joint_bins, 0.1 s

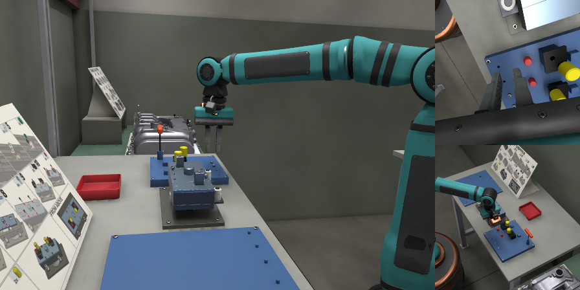R joints 27 -7 103 0 83 52, 532 -245 994, 0 -1 -100, 98 19 0, 18. Camera 450 753 1241, 7 -97 -23, -100 -8 3

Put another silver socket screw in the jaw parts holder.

120 125 129 128 130 168 43
